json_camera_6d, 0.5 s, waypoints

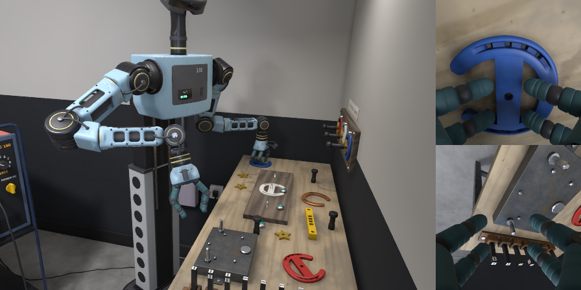R -73 188 925, 24 97 1, 96 -24 17, 44, tips 19 -30 131, 19 30 131, -19 30 131, -19 -30 131. L 227 99 1700, -2 95 31, -55 25 -80, 26, tips 19 21 109, 19 -21 109, -19 -21 109, -19 21 109. Base. Camera 609, 3 -95 -30
{"right": {"position": [-0.073, 0.188, 0.925], "rotation": [-0.169, 0.032, 0.985, 0.956, -0.237, 0.172], "gripper": 0.044, "thumb": [0.019, -0.030, 0.131], "index": [0.019, 0.030, 0.131], "middle": [-0.019, 0.030, 0.131], "ring": [-0.019, -0.030, 0.131]}, "left": {"position": [0.227, 0.099, 1.700], "rotation": [0.833, 0.183, -0.523, -0.554, 0.247, -0.795], "gripper": 0.026, "thumb": [0.019, 0.021, 0.109], "index": [0.019, -0.021, 0.109], "middle": [-0.019, -0.021, 0.109], "ring": [-0.019, 0.021, 0.109]}, "base": [0.000, 0.000, 0.000]}

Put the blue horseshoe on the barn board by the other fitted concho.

{"right": {"position": [-0.074, 0.189, 0.925], "rotation": [-0.169, 0.032, 0.985, 0.956, -0.237, 0.172], "gripper": 0.044, "thumb": [0.019, -0.030, 0.131], "index": [0.019, 0.030, 0.131], "middle": [-0.019, 0.030, 0.131], "ring": [-0.019, -0.030, 0.131]}, "left": {"position": [0.226, 0.104, 1.701], "rotation": [0.832, 0.185, -0.523, -0.554, 0.238, -0.798], "gripper": 0.016, "thumb": [0.019, 0.016, 0.109], "index": [0.019, -0.016, 0.109], "middle": [-0.019, -0.016, 0.109], "ring": [-0.019, 0.016, 0.109]}, "base": [0.000, 0.000, 0.000]}
